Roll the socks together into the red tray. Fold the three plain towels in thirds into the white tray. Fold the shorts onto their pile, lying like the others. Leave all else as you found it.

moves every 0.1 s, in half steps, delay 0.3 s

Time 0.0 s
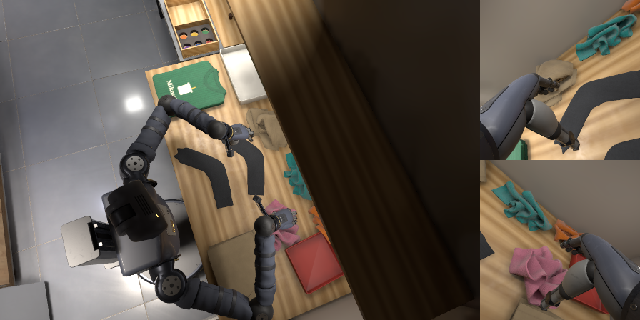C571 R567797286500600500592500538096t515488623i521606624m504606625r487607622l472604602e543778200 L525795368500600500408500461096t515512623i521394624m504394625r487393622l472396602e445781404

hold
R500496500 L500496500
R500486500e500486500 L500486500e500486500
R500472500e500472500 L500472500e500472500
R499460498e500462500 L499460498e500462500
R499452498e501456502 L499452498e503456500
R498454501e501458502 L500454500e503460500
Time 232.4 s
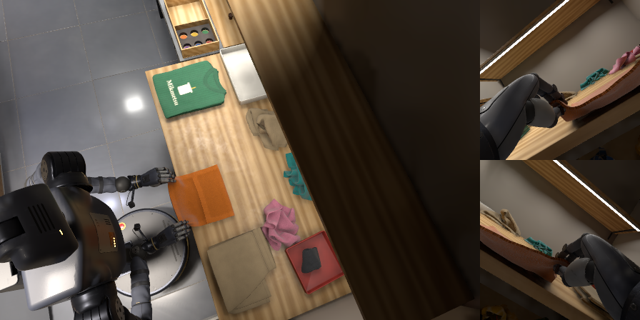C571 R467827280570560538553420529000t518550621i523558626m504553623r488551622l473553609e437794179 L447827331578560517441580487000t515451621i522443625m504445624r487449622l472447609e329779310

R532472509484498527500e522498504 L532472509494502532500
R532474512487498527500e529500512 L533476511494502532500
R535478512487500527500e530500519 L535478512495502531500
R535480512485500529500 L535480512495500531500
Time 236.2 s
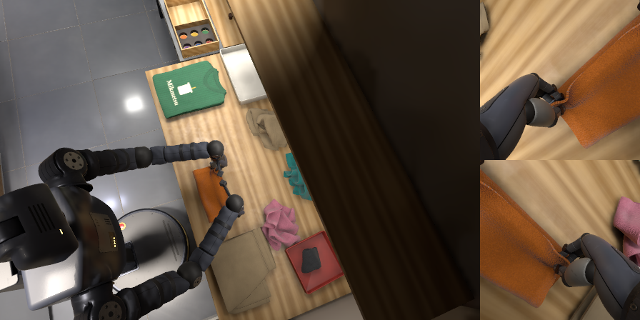C571 R512831297450582473572557539000t518550621i523559626m504553623r488551622l473553609e479777230 L493831348444582488420443482000t515451621i522443625m503445625r487450622l472447609e422782343

Rt497478504i499503498m501513503r500507500l500507500 L501496502t500521504i498495500m500492501r500492500l500493500
R500496500t496481503i499500498m501513503r500504500 L501496502t500512502i499496500m500495500r500495500
R500494500t499489501i499506499m501516502r500508500l500508500 L500496500t500509500i500492500m500493500r500493500l500492500
R501494502t500497500m500515502 L500494500t500503500i500495500l500494500
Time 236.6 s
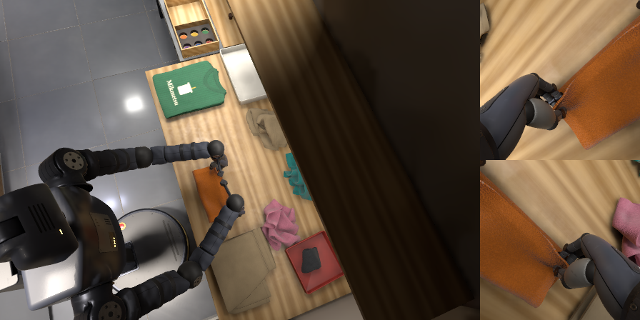C571 R513831297450582473572557539000t518547621i522561626m504552623r488557622l473558609e479777230 L493831348444582488420443482000t515456622i522441625m504443625r487443622l472441609e422782343

Rm500514502 Lr500496500
Rm500510501l500502500
Rt500501500i498494499
Ri498492498m500506501
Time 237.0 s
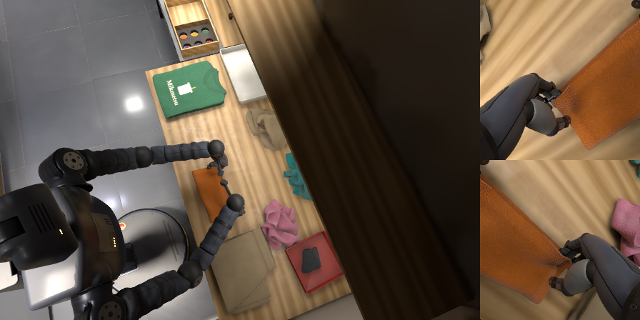C571 R513830297450582473572557539029t515525625i522572626m505567625r488567622l473568609e479776231 L494830348444582488420443482025t515474624i521434625m504434625r487434622l472432609e422782344

Ri499491498m500504501
Rt500503500i499497499m500505501r500499500l500499500 Li500499500l500499500
R503500500t501510498i500498500m500497500 L503500500
R504500502t500501499i501503501m500497499r500501500l500501500 L506498500t500502500i500498500m500498500r500498500l500498500e505492509
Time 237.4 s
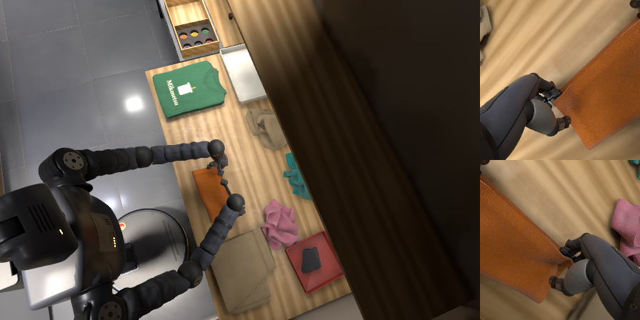C571 R513830297450582473572557539031t515526625i521573626m504572625r488568622l473570609e479776231 L494830348444582488420443482026t515474625i521433625m504433626r487432622l472431609e422782344

R508498503t500495500i501500501m500494499r500502500l500502500 L508498503i500499500e509490511
R511498504t500491501i500502501m500498500r500503500l500503500 L511500506t500503500i500498500m500498500r500498500l500498500
R515498505i500501500 L515500505
R517498507t500496500i500502500m500501500r500503500l500503500 L515496505t500502500i500498500m500498500r500498500l500498500
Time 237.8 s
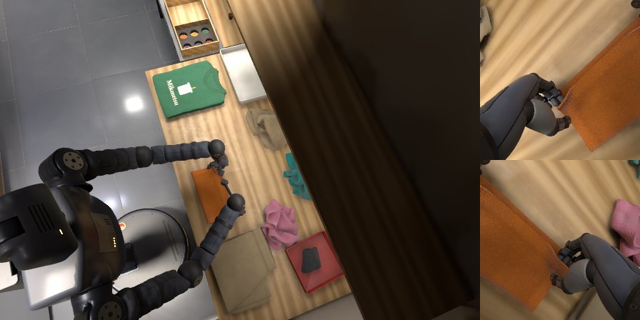C571 R513830297450582473572557539024t515532624i520568625m504573626r488567622l473569609e479776231 L494830348444582488420443482026t515474625i521432625m504433626r487432622l472430609e423781344

R515496505r500502500 L515496505
R515496505t500498500i500502500m500502500r500502500l500502500 L514496507t500502500i500498500m500498500r500498500l500498500
R514494507502500496500 L514494507500500497500
R512494505505500493500t500498500i500502500m500502500r500502500l500502500 L512494505502500493500t500502500i500498500m500498500r500498500l500498500
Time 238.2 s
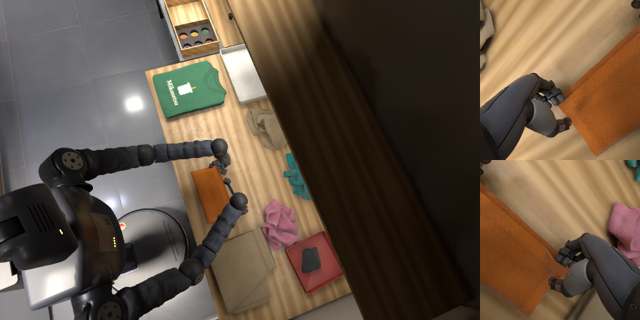C571 R516829298450582473572557539032t515523624i521570625m504571625r488571622l473573609e481774233 L497829350444582488420443482032t515477625i521430625m504430626r487429622l472428609e426779345

R511492504503500492500 L514492504502500490500
R511490504505500490500t500498500i500502500m500502500r500502500 L512490505502500490500t500502500i500498500m500498500r500498500l500498500
R512490505505500490500i500501500m500501500r500501500 L510490505502500490500i500499500
R511492504503500492500i500501500m500501500l500501500 L510492505502500490500i500499500
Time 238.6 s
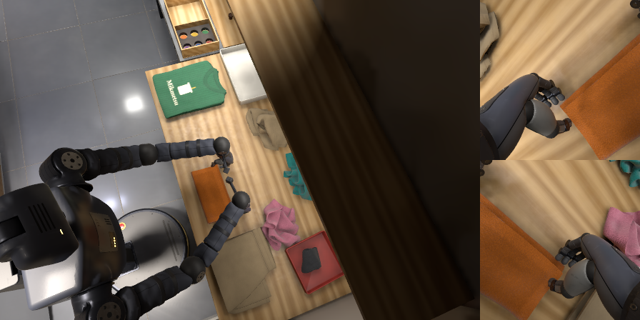C571 R519828300452584474574555540036t515521624i521572625m504573625r488573622l473575609e482772234 L500828351446583488419445482036t515479625i521428625m504428626r487427622l472426609e428777345

R508492503503500495500 L508492503502500493500
R504494502503500497500 L504494502502500496500
R503498500502500499500
L500500500
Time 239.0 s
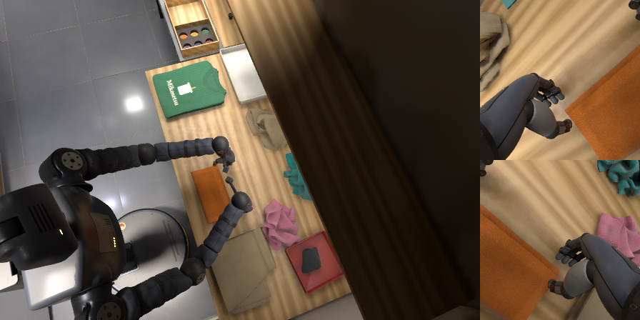C571 R522827301457587477577549542039t515520624i521574625m504574625r488575622l473576609e482773233 L503827352452587489415451481039t515480625i521426625m504426626r487425622l472424609e427778345

hold
hold
R497494500502500496500t500499500r500501500 L497494497500502494500t500501500m500499500r500499500l500499500
R493488498505500490500t500498500i500501500m500501500r500502500l499502500 L493488495502502490500t500502500i500499500m500498500r500498500l500498500
R488486495507498486500 L489486494502502485500
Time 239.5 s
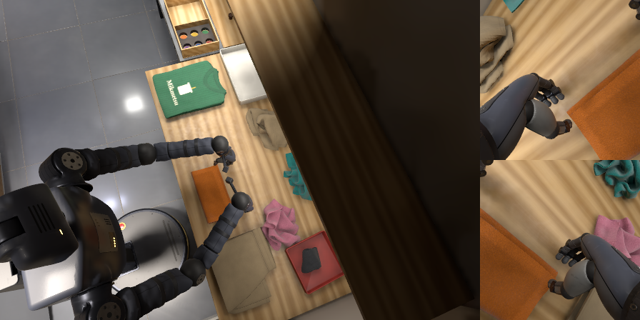C571 R523826301459588478578547542039t515520624i521574625m504574625r488575622l473577609e482773233 L504826353454588490414453481039t515480625i521426625m504426626r487425622l472424609e426778346

R482484495508496482500t500498500i500502500m500502500r500502500l500502500 L485484492503502479500i500498500l500498500
R479484494511498479500r500501500l500501500 L479486489503502476500t501501500
R476488494514498477500 L478488487505502475500m500499500r500499500
R472494492514496477500i500501500 L475492487505504475500
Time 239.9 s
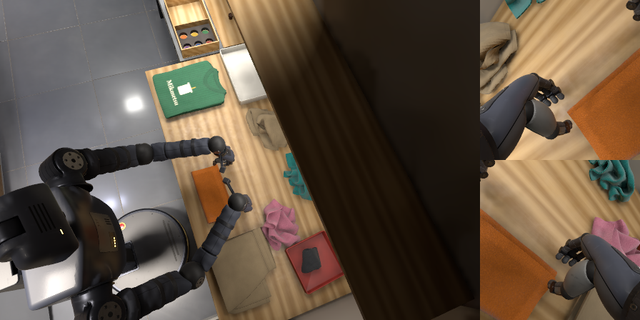C571 R522824301464591480580541544041t515518624i521575625m504575625r487576622l472578609e481775229 L503824352460591492411459481042t514482625i521425625m504424626r487424622l472422609e422780346

R469498492511496477500 L473496484505504475500t500501500
R468504494511494479500 L470504484503506476500
R467510492513492481500 L468510485502508477500
R467516492511494482500 L470516487503508479500
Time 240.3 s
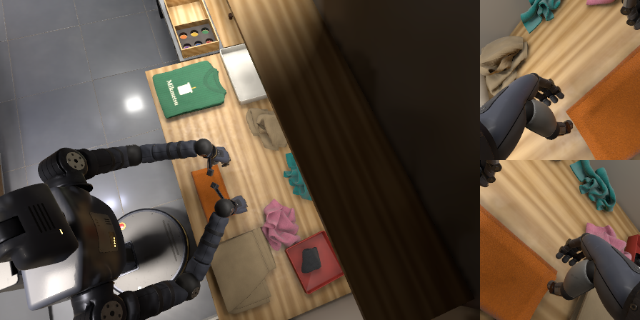C571 R518822300481597489584522549044t515517624i521576625m504577625r487577622l473579609e476782219 L499822350478597496404477482044t515482625i521424625m504423626r487423622l472421609e409787346

R468518494508494485500 L471520485503506482500
R475518495506494489500 L477518489502504487500
R483514496505496493500e490506477 L483512493501504492500
R490508498503498497500 L492506497
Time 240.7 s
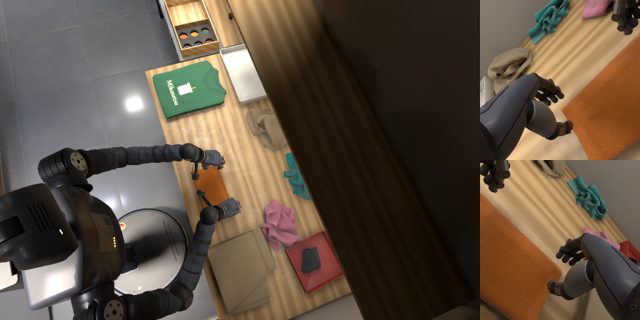C571 R511824298496600497584505554044t515517624i521577625m504577625r487577622l472579609e470787210 L493824346495600499401495486045t515483625i521424625m504423626r487423622l472421609e394791345

hold
hold
L500500500
hold
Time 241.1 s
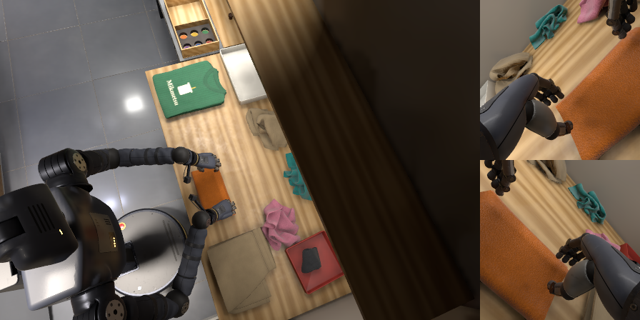C571 R507826298502600501582498557044t515517624i521577625m504577625r487577622l472579609e467789205 L490826345502600500401502489045t515483625i521424625m504423626r487423622l472421609e386792344

R500504500 L500504500
R500508500 L500508500
R499514498 L499514498
R499516498 L499518498
R499520498 L499520498
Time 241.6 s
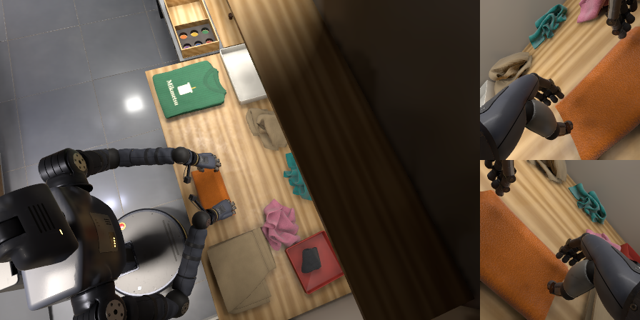C571 R507827298501600501582498557044t515517624i521577625m504577625r487577622l472579609e467789205 L490827345502600500401502489045t515483625i521424625m504423626r487423622l472421609e386792344

R499522498 L499522498
R497522500 L499522498
R498520501 L499520498
R500516500 L498514501
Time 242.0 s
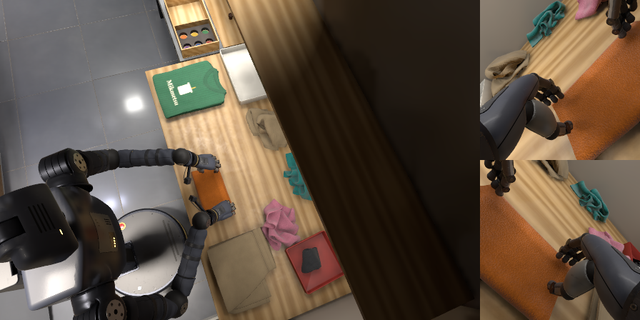C571 R507831298501600501582498557044t515517624i521577625m504577625r487577622l472579609e466790205 L490831344502600500401502489045t515483625i521424625m504423626r487423622l472421609e386793344

R500510500 L498510501
hold
hold
hold
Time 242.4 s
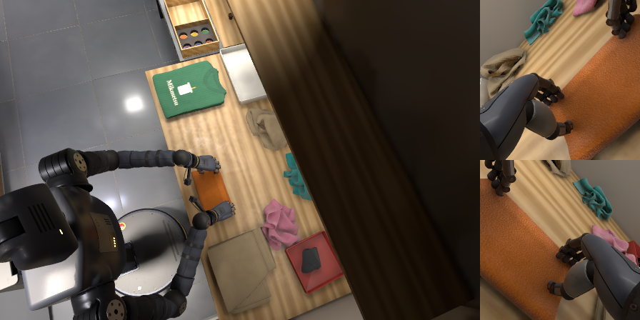C571 R507835298501600501582498557044t515517624i521577625m504577625r487577622l472579609e465790205 L489835344502600500401502489045t515483625i521424625m504423626r487423622l472421609e385793343

hold
R500502500t501499500m500501500 L500502500
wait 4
R497502500
R496502498 L496502498
R492502497 L492502497t499501500
R485502495 L485502495
R478502493i500499500 L481502493
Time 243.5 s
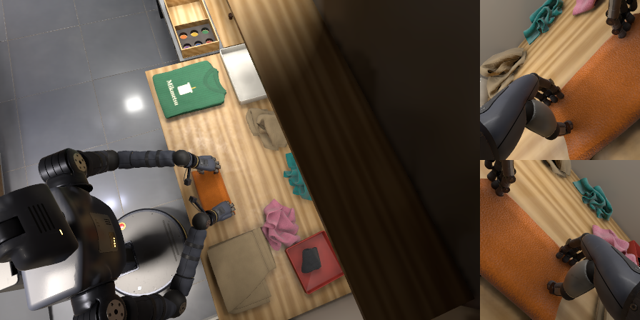C571 R507835298502600501582498557045t515517624i521577625m504577625r487577622l472579609e465790205 L489835344502600500401502489044t515483624i521424625m504423626r487423622l472421609e385793343

R472504490 L474502491
R470504487m500500501 L470502489m501500499
R467504486t500498501 L465502488t501502500
R461504486 L464502486
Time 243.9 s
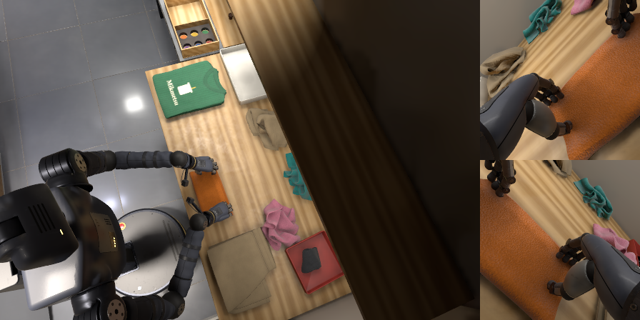C571 R503835296502600501582498557045t515517624i521577625m504577625r487577622l472579609e463791203 L486835343502600500401502489044t514483624i521423625m504423626r487423622l472421609e382793342

R460504485 L461502486
R459506483 L461502486
R457506484 L460502485m499500501
R458504486i500499500 L461502486
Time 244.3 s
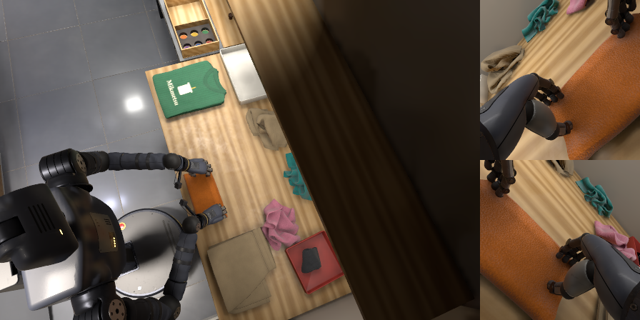C571 R496835294502600501582498557044t515517625i521577625m504577626r487577622l472579609e459793200 L479835340502600500401502489045t515483624i521423625m505423625r487423622l472421609e375793341

R460506485t500497500 L463504488
R463506485m501501500 L464504489m500501500
R467504486 L467502489
R471504488m500501499 L472502490
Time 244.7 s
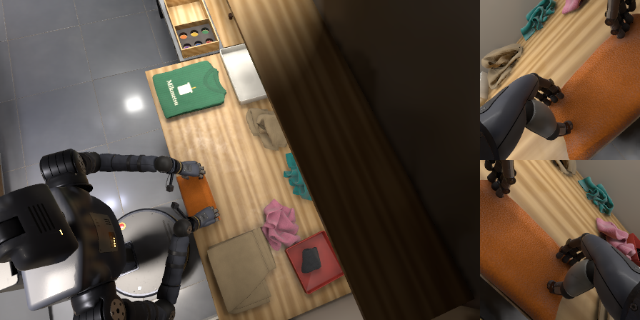C571 R488835291502600501582498557044t515518625i521577625m504577626r487577622l472579609e454794196 L470835337502600500401502489045t515483624i521423625m504423626r487423622l472421609e367793340

R474506491 L476504491t501502500
R481506493t501497500 L483504493
R488504495t501497499 L489502496
R492504497 L494502500
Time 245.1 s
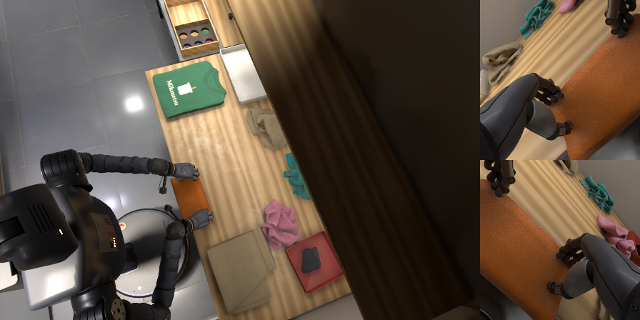C571 R482835288502600501582498557044t515517625i521577625m504577625r487577622l472579609e450795193 L464835335502600500401502489044t515483624i521423625m504423626r487423622l472421609e360791338

Rt501497500m500500501 L497502500i500499500
hold
Ri500499500 Lt500502501
hold
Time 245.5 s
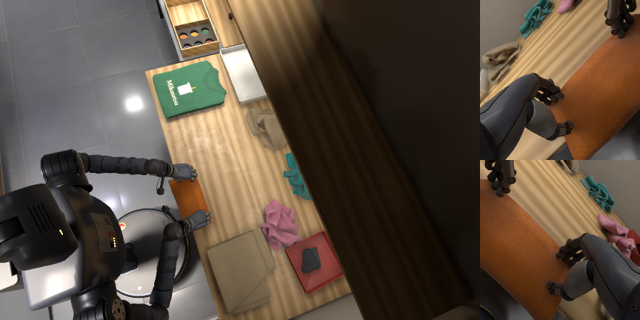C571 R479835287502600501582498557045t515517624i521577625m504577625r487577622l472579609e449795192 L462835334502600500401502489045t515483624i521423625m504423626r487423622l472421609e357791338

Lm500500499
hold
R497498500500500497500 L498496501500500497500i500501500
R494488500505502493500t500497501m500501500r500501500l500501500 L496488501501498492500t499503500i500500499
R490478501508502488500 L491478502502498485500
R486470502511502482500i500501500m500502500 L487470501503498479500i500499500m500499500r500499500l501499500
R480476499514504477500t500501500m500501500 L480476496503496473500t500500499m500499501
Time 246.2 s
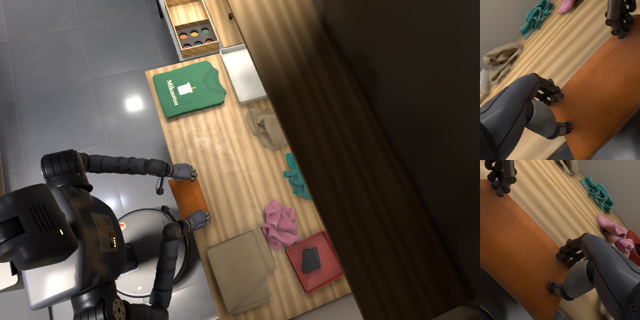C571 R479835287503600502582496556045t515516624i521576625m504577625r488577622l472579609e448795192 L462835334503600500401503489045t515484625i521423625m504423625r487423622l472421609e357790338

R473488494516504476500i500502500r500501500l500501500 L475488493502496469500i500499501m500499501r500499500l500498500
R465496488516502473500 L467496486504498468500l500499500
R458498486518502471500i500502500m500501500r500501500l500501500e456496462 L460498482504498468500i500499500m500499500r500499500l500499500
R453500483518502471500i500501500r500501500l500501500 L456500480504498468500
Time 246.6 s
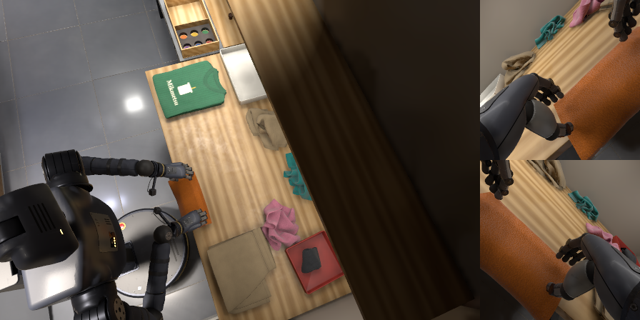C571 R476830288517598511582480553048t515514625i521577625m504578625r487578622l473580609e443796189 L459830334520598503403520487048t515485624i521422625m504422625r487422622l473420609e348788334

R452502481518502471500i500501500r500501500 L453502480505498466500r500499500l500499500
R453502483516502473500 L454502481505498466500
R459502483516502473500 L457502482504498468500
R467506486518502471500 L466504485504498468500
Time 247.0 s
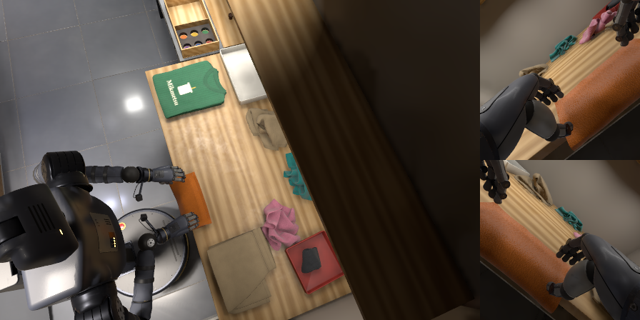C571 R468829285537590523576457548049t515515625i521579625m504579625r487579622l473581609e434795181 L451829330543590506411543487049t515485624i521421625m504421625r487421622l473419609e333781323

R475510490518502471500 L475508490505498466500
R479518492516502473500 L479520492506498468500
R481530493516502473500 L482532495505498469500
R485538495516502470500t500499500 L485538495504498468500
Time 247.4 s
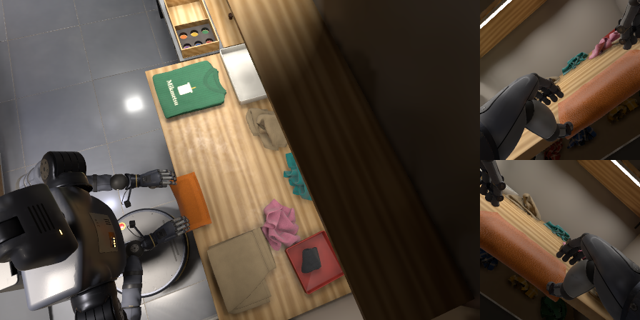C571 R460829281554577533566436540049t515515625i521579625m504579625r487580622l473581609e426794176 L443829326563577510424564487049t515485624i521421625m504421625r487421622l472418609e324775309

R488542495516500470500 L488540495505498466500
R493534498515500474500 L492534497503498470500e536532508
R499524498511500479500 L497526500503500476500e531528526
R510518505509500486500 L511518506504500483500e529524533
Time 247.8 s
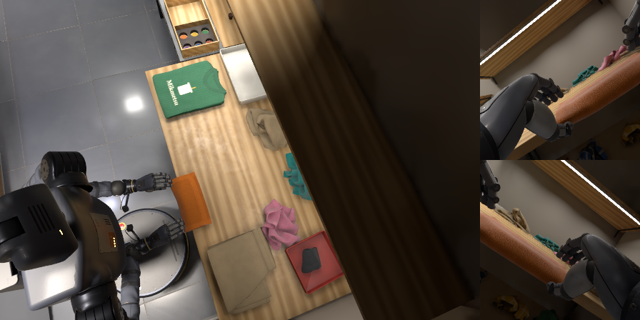C571 R457835280570559541551419530049t515515625i521579625m504579625r487580622l473581609e425795179 L440836325579559514442580489049t515485624i521421625m504421625r487421622l472418609e327778303

R525512510505500493500 L526510512502500490500e529522533
R539508514502502496500 L537506515500500494500e530520535
R544506517502502496500 L544506517500500497500e532520528
R541504517 L540504515502500499500e529518518
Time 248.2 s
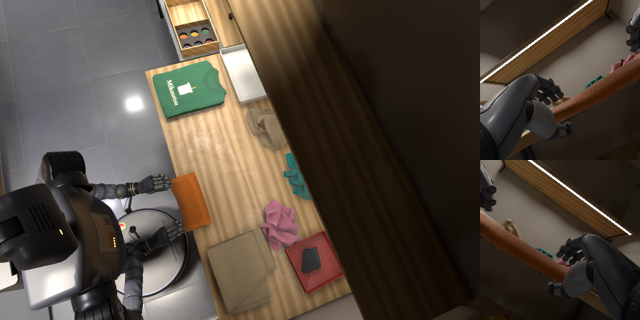C571 R458840281577545545539411523050t515514625i521579625m504579625r487580622l473581609e426797186 L441840326588545516456589492049t515485624i521421625m504421625r487421622l472418609e335784306

R532502512502500499500 L532502512502500499500
R517500507 L517498507
hold
R500498500 L500500500
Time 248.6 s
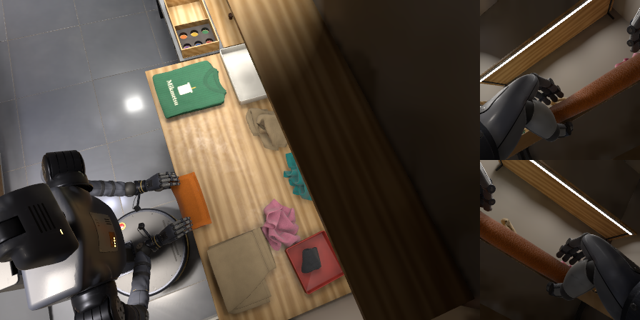C571 R466841284578543545537410522050t515514625i521579625m504579625r487580622l473581609e430798191 L450841329589543517458590492049t515485624i521421625m504421625r487421622l472418609e341788312

hold
hold
hold
hold
